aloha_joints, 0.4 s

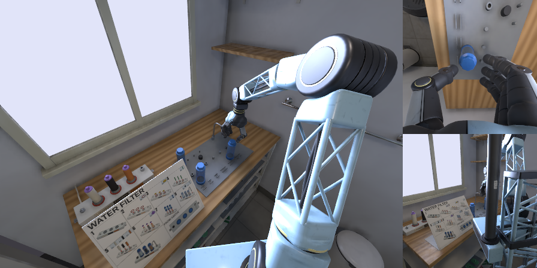R joints 29 29 28 101 -15 52 -33, 717 -73 1021, 4 3 -100, 78 62 5, 52, tips 0 -39 176, 30 36 178, 0 37 178, -30 37 178. Torso joints 475. Base. Camera 25 195 1636, 76 -8 -64, -10 -99 0
[0.501, 0.503, 0.495, 1.766, -0.255, 0.907, -0.577, 0.34, 0.000, -0.039, 0.176, 0.030, 0.036, 0.178, 0.000, 0.037, 0.178, -0.030, 0.037, 0.178, 0.475, 0.000, 0.000, 0.000]

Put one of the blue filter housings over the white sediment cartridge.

[0.496, 0.518, 0.486, 1.782, -0.265, 0.876, -0.571, 0.34, 0.000, -0.039, 0.176, 0.030, 0.036, 0.178, 0.000, 0.037, 0.178, -0.030, 0.036, 0.178, 0.475, 0.000, 0.000, 0.000]
